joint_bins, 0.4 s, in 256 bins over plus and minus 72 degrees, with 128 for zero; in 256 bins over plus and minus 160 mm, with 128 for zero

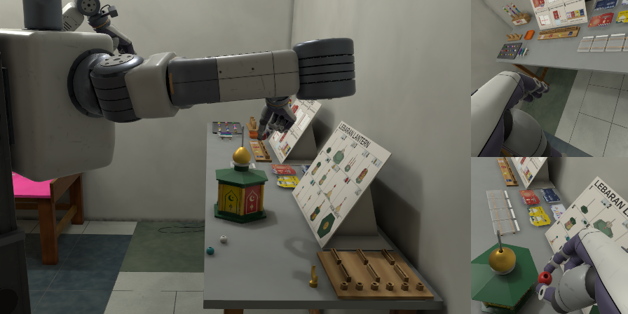R joints 109 61 -111 114 76 -42 66, 558 -182 264, -2 42 -91, 100 5 0, 6, tips 15 33 124, 15 63 125, 7 45 62, -10 43 56, -22 42 51. L joints 64 64 -24 112 70 -104 31, 503 368 404, 0 0 -100, -100 0 0, 96, tips 15 12 123, 21 -106 124, 4 -106 125, -13 -107 122, -28 -104 102. Torso joints 694. Base. Camera -420 -868 528, 75 60 -27, 63 -77 4

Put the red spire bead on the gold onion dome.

128 104 134 118 124 120 148 0 128 128 128 128 128 128 128 128 128 128 128 128 128 128 128 128 128 128 128 128 128 128 255 128 128 128 128 128 128 128 128 128 128 128 128 128 128 128 127 128 128 128
